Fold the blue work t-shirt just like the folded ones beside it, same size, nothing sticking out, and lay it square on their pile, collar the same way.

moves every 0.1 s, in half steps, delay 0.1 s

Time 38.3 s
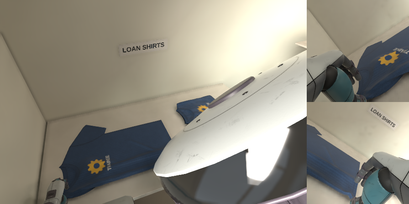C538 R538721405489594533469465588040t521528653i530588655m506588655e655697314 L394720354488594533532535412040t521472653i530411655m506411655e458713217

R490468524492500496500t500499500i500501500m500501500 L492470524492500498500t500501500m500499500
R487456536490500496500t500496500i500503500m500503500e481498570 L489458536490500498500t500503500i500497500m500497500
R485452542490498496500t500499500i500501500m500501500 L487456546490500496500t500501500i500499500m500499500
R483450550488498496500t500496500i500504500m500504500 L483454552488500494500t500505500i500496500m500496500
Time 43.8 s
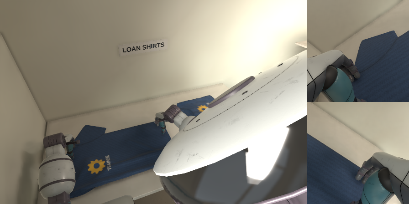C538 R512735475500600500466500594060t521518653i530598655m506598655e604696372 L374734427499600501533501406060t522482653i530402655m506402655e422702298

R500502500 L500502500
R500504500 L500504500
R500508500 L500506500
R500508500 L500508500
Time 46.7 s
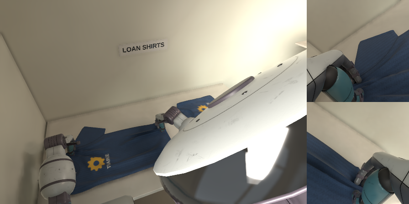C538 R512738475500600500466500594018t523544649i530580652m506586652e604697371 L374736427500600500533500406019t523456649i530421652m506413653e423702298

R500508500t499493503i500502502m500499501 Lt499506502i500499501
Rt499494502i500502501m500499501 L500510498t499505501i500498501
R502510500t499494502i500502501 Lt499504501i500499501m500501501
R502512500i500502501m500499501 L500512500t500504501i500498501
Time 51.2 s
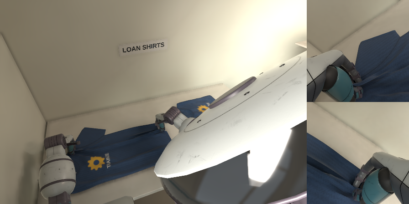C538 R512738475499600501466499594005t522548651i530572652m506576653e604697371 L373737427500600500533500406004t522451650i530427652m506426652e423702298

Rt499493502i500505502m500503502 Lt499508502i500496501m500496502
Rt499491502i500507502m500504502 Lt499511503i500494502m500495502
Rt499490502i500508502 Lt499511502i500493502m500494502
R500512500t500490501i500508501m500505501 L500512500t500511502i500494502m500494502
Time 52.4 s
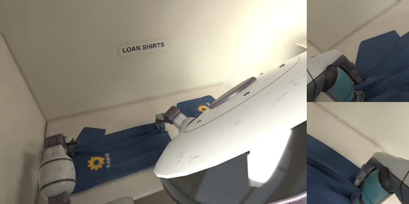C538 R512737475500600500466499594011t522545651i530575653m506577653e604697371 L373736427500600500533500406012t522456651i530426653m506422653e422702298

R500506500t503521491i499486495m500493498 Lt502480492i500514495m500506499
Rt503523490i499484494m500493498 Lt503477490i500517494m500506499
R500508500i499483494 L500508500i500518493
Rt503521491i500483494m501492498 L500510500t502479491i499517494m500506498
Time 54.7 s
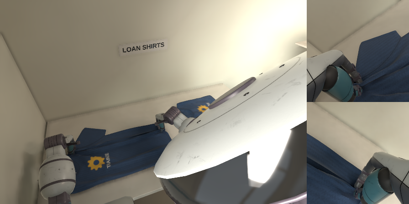C538 R512737475499600501466499594000t520551651i525571653m506568653e604697371 L374736427500600500533500406000t520447650i529430654m506432652e423702298

Lt507470486
hold
hold
Li503524489
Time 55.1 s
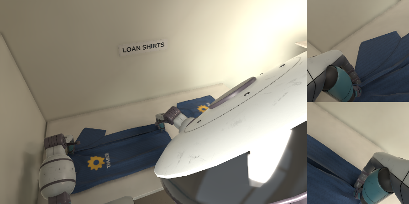C538 R512737475500600501466499594000t520551651i525571653m506568653e604697371 L374736427500600500533500406000t518448651i526430654m506432653e423702298

hold
R502504500 L500506498
R502494500 L502494498
R502482498 L502482496
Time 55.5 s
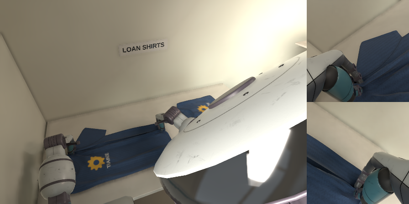C538 R512737475500600500466500594000t520551651i525571653m506568653e604697371 L374736427500600500533500406000t521448651i533431654m506431653e422702298

R500470498 L502472496
R502466494 L502468492
R504468492 L504468490
R504466490 L504466488
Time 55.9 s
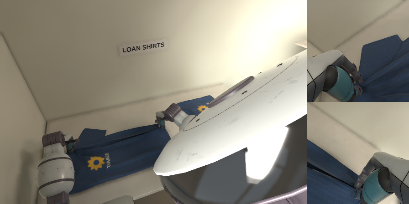C538 R512731474500600500466499594000t520551651i525571654m506568653e605696372 L374730426500600500533500406000t521447651i533431654m506431653e421702298

R504464490498500498500 L504464488
R504462490 L504462486
R504460488 L504460486
R506458484 L506460482
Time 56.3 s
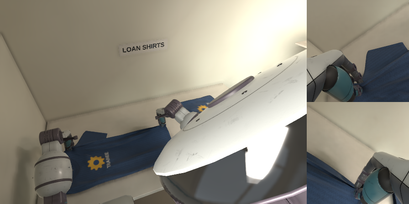C538 R513722472500600500466500594000t520551651i525571654m506568653e606695373 L375721423500600500533500406000t521447651i533431654m506431653e420701296

R508458480 L508456480
R508456478 L508456478
R508454474 L508454476
R510454472 L510454472
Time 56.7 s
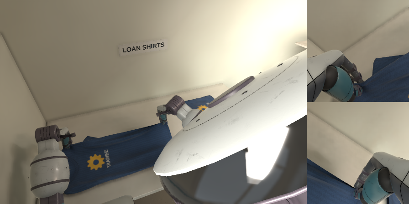C538 R515712467500600500466500594000t520551651i525571654m506568653e608693374 L377711419500600500533500406000t521447651i533431654m506431653e418700294

R512456470 L510454470
R514456468e518490504 L512456468
R513458466e518490504 L511458466
R511458464 L511460466
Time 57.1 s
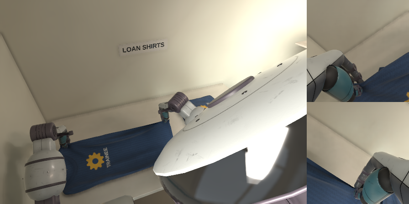C538 R517702461500600500467500594000t520551651i525571654m506568653e612692374 L379701412500600500533500406000t521447651i533431654m506431653e416700291

R513460464 L511460464
R513460464 L513458462
R515462460 L513460460
R515464458 L515464458
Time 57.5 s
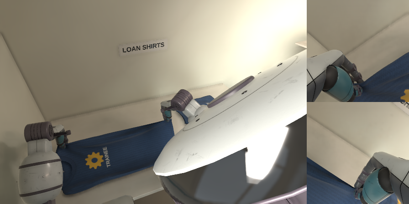C538 R520693453500600500467500594000t520551651i525571654m506568653e615691374 L382692404500600500533500406000t521447651i533431654m506431653e414699287

R515466458 L515466456
R515470458 L515470456e498502484
R515474458 L513474458e500504484
R515480458 L515480460
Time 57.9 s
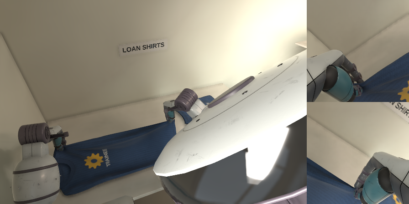C538 R523686443500600500467500594000t520551651i525571654m506568653e619691373 L385685395500600500533500406000t521447651i533431654m506431653e413700283

R513484460 L513484460
R513490460 L513490460
R513492460 L513492460
R513492462 L513494462
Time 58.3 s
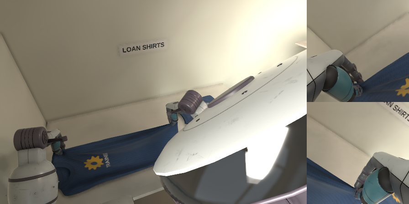C538 R526683434500600500467500594000t520551651i525571654m506568653e622691371 L388682386500600500533500406000t521447651i533431654m506431653e413701278

R513494464 L513494464
R513496466 L511496466
R512496468 L512496468
R510498472 L510498470
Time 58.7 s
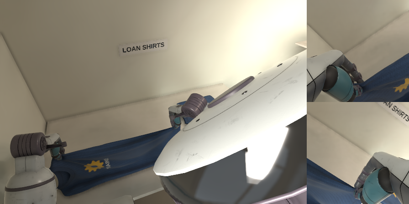C538 R529681427500600500467500594000t520551651i525571654m506568653e625692368 L391680378500600500533500406000t521447651i533431654m506431653e414702272

R510500474 L508498472
R508500480 L506500480
L504500490
hold
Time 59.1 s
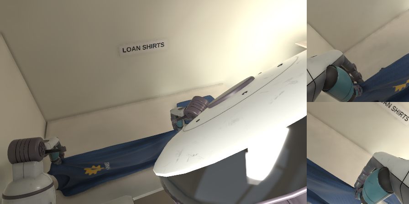C538 R531681421500600500467500594000t520551651i525571654m506568653e627693365 L393680373500600500533500406000t521447651i533431654m506431653e415703267

hold
hold
hold
hold
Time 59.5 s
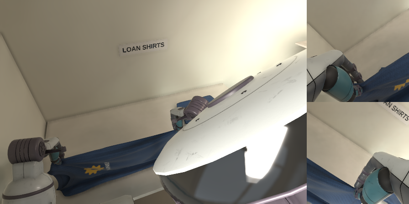C538 R531681422501600500467501594000t520551651i525571654m506568653e627693365 L393680373500600500533500406000t521447651i533431654m506431653e415703267

hold
hold
hold
hold
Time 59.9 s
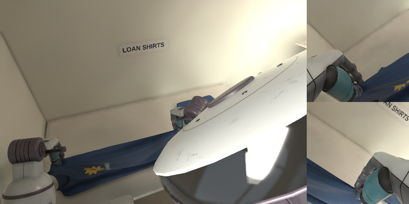C538 R531681422501600500467501594000t520551651i525571654m506568653e627693365 L393680373500600500533500406000t521447651i533431654m506431653e415703267

hold
hold
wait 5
R500502500 L500500502
R498508506 L498506506498500500500
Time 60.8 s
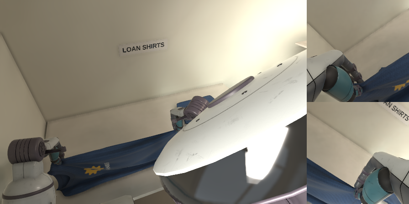C538 R531681422500600500467500594000t520551651i525571654m506568653e627693365 L393680373500600500533500406000t521447651i533431654m506431653e415703267

R496514512498500500500 L494514512
R494518516496500498500 L492518516496500498500
R494518518496500498500 L494520518
R492520520496500500500 L492520520496500498500e504502516
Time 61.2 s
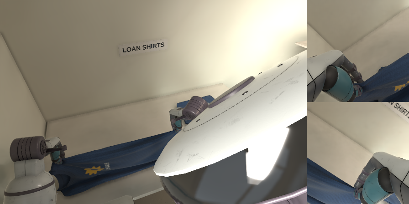C538 R530684424501600498466503594000t520551651i525571654m506568653e626693365 L392683376501600497533497406000t521447651i533431654m506431653e414703268

R492522522496500500500 L492522522496500498500
R492524524496500498500 L492524524496500498500
R492526524496500498500 L492526524496500500500
R490528526496500500500 L490528526496500500500
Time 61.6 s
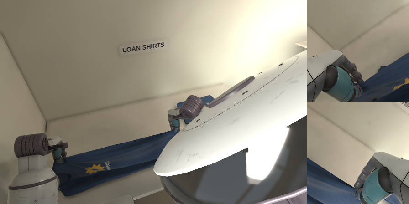C538 R528689429502600494466506594000t520551651i525571654m506568653e624693366 L390688380502600494533494406000t521447651i533431654m506431653e415703272

R490530526496500500500 L490530528496500498500
R490530528496500498500 L490530528496500498500
R490530530496500498500 L488530530494500498500
R488532532494500498500 L488532532494500498500
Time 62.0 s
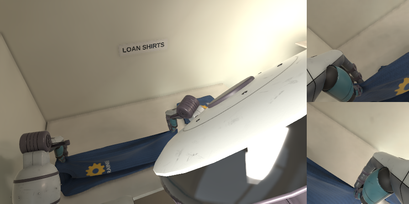C538 R526695434503600491467510594000t520551651i525571654m506568653e622694367 L388694386503600491533490406000t521447651i533431654m506431653e414702276

R489532534494502498500 L488534532494500498500
R489532534494502498500e484494514 L489534534494500498500
R489534534492500498500 L487532534492500498500
R489536536492500498500 L487534534492500498500
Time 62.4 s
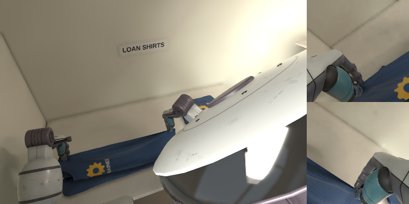C538 R524703442505599485467516593000t520551651i525571654m506568653e618693370 L385702393506599485533484407000t521447651i533431654m506431653e414701281

R487534536494500498500 L487534536494500498500
R487534536494500498500 L487534536494500498500
R487532538492500496500 L487532536492500498500
R487534538492500496500 L487534538492500498500
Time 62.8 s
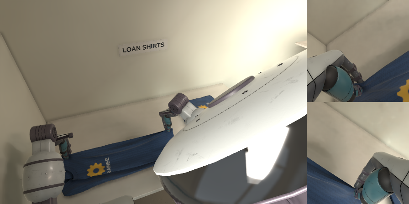C538 R521710449507597479468523592000t520551651i525571654m506568653e613693373 L382709401508597478533477408000t521447651i533431654m506431653e413699289

R487534536492500498500 L487534538492500498500
R489532536492500498500 L489534538492500496500
R487530538494500498500 L489530538494500496500
R487530538494500498500 L487530536494500498500
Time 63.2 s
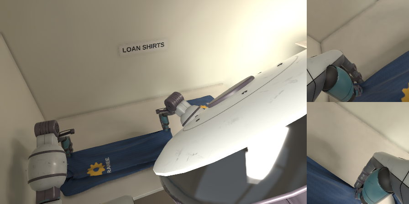C538 R518717457510595472468530590000t520551651i525571653m506568653e606691377 L380716409511595471532470410000t521447651i533431654m506431653e413696298

R489530536494500496500 L487530536492500498500
R487528536494500496500 L487528536492500498500
R487526534494500498500 L487526536494500498500
R489526534494500498500 L486526532494500500500
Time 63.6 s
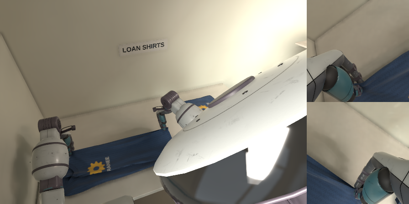C538 R515724465512593466469536588000t520551651i525570653m506568653e598689382 L377723417513593465531463412000t521447651i533431654m506431653e413691307

R488524532494500498500 L488522532494500500500t505470485
R488520532494500498500 L490522532494500498500
R490520530494500498500 L488520530496500498500
R490518530496500498500 L488520528496500500500
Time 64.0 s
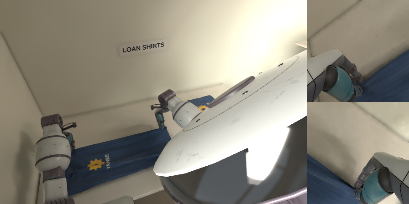C538 R513729472514591461469542586000t520551651i525570653m506568653e590685386 L375728423514591460530458414000t521447651i533431654m506432653e414686317

R490518528496500498500 L488518528496500500500
R490514524496500498500 L492516526496500498500
R492514522 L492512524496500498500
R492514522498500498500 L492512522496500500500
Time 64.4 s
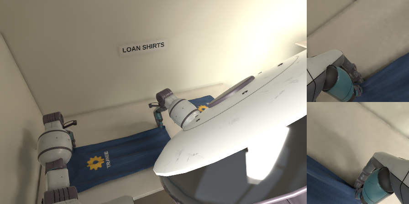C538 R511732477515589457470546584000t520551651i525570653m506568653e583681390 L373732429516589457530454416000t521447651i533432654m506432653e414681325

R494512518 L492510518
R496504512498500500500 L496506510
L498502504500500500500
R500498500502500500500
